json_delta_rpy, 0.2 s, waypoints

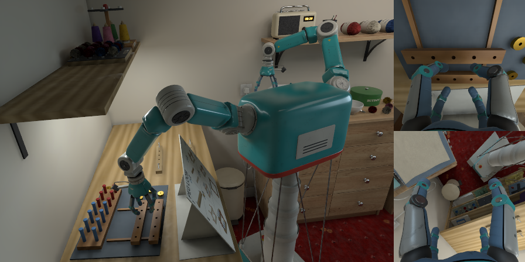R 429 -198 310, 0 0 -100, 0 100 0, 126, tips 0 -73 123, 72 0 123, 0 72 123, -72 0 123. L 60 650 80, -5 -10 -99, 93 35 -8, 56, tips 0 35 124, 35 0 123, 0 -34 123, -35 0 123. Base. Camera -775 791 792, 82 -37 -44, -43 -90 -5

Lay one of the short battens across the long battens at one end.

{"right": {"position": {"x": 0.2, "y": 0.0, "z": -0.1}}, "left": {"position": {"x": -8.5, "y": -0.7, "z": 0.1}, "rotation": {"roll": 4.1, "pitch": -2.0, "yaw": 0.0}, "thumb": {"thumb_x": 0.0, "thumb_y": -0.2, "thumb_z": 0.0}, "index": {"index_x": -0.1, "index_y": 0.0, "index_z": 0.1}, "middle": {"middle_x": 0.0, "middle_y": -0.4, "middle_z": 0.2}, "ring": {"ring_x": 0.1, "ring_y": 0.0, "ring_z": 0.2}}}
